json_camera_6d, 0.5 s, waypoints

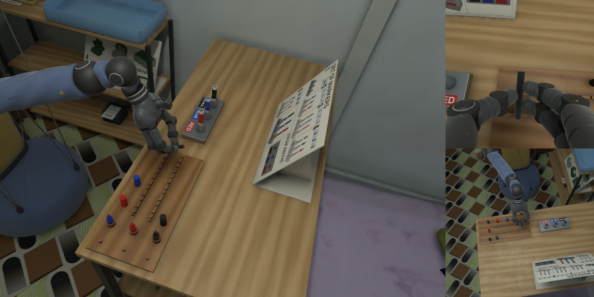R -156 -14 1004, 39 69 61, -30 72 -62, 6, tips 0 -15 176, 15 14 178, -15 13 178. Base. Camera 886, 8 -65 -76
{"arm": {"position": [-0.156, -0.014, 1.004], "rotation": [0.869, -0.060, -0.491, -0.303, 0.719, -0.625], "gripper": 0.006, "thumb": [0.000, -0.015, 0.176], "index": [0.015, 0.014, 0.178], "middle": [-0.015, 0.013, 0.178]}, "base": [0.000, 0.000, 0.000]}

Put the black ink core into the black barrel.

{"arm": {"position": [-0.099, -0.145, 1.068], "rotation": [0.504, -0.377, -0.777, -0.239, 0.804, -0.545], "gripper": 0.000, "thumb": [0.000, -0.008, 0.174], "index": [0.015, 0.009, 0.176], "middle": [-0.015, 0.007, 0.175]}, "base": [0.000, 0.000, 0.000]}
